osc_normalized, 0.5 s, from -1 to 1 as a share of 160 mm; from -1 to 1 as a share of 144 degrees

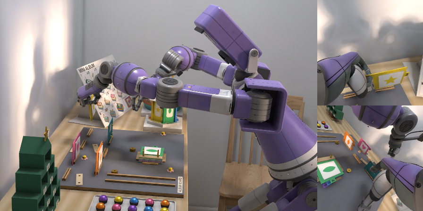R 481 -104 172, 0 0 -100, 91 42 0, 96, tips 15 -12 123, 23 102 125, 6 107 125, -10 40 66. L 731 -97 161, -2 -44 -90, -99 -14 10, 0, tips 18 -38 106, 20 -50 108, 6 -44 67, -10 -41 58. Base. Camera 365 1854 763, 4 -96 -28, -100 -5 6

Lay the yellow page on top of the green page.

[0.021, 0.044, 0.020, 0.000, -0.011, 0.004, -1.00, 0.000, 0.000, 0.000, 0.000, 0.000, 0.000, 0.000, 0.000, 0.000, 0.000, 0.000, 0.000, -0.502, 0.604, 0.132, -0.097, 0.185, 0.058, 1.00, 0.000, 0.000, 0.000, 0.000, 0.000, 0.000, 0.001, -0.007, -0.024, 0.000, -0.011, -0.013, 0.000, 0.000, 0.000]
